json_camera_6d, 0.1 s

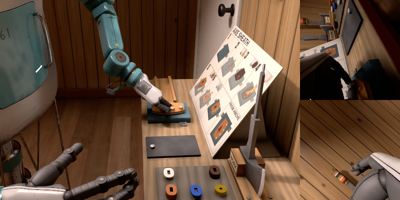R -73 93 480, 65 -42 63, 75 25 -61, 96, tips 15 -12 123, 21 106 124, 4 106 125. L 55 29 1080, 59 47 65, -53 -38 76, 3, tips 18 -34 106, 18 -59 108, 6 -44 67. Base. Camera 552, -1 -89 -45
{"right": {"position": [-0.073, 0.093, 0.480], "rotation": [-0.098, -0.871, -0.481, 0.751, 0.253, -0.610], "gripper": 0.096, "thumb": [0.015, -0.012, 0.123], "index": [0.021, 0.106, 0.124], "middle": [0.004, 0.106, 0.125]}, "left": {"position": [0.055, 0.029, 1.080], "rotation": [-0.607, 0.794, -0.026, -0.531, -0.381, 0.757], "gripper": 0.003, "thumb": [0.018, -0.034, 0.106], "index": [0.018, -0.059, 0.108], "middle": [0.006, -0.044, 0.067]}, "base": [0.000, 0.000, 0.000]}

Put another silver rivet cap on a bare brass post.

{"right": {"position": [-0.073, 0.093, 0.480], "rotation": [-0.098, -0.871, -0.481, 0.751, 0.253, -0.610], "gripper": 0.096, "thumb": [0.015, -0.012, 0.123], "index": [0.021, 0.106, 0.124], "middle": [0.004, 0.106, 0.125]}, "left": {"position": [0.055, 0.023, 1.077], "rotation": [-0.607, 0.794, -0.026, -0.531, -0.381, 0.757], "gripper": 0.006, "thumb": [0.018, -0.031, 0.106], "index": [0.018, -0.062, 0.107], "middle": [0.006, -0.044, 0.067]}, "base": [0.000, 0.000, 0.000]}
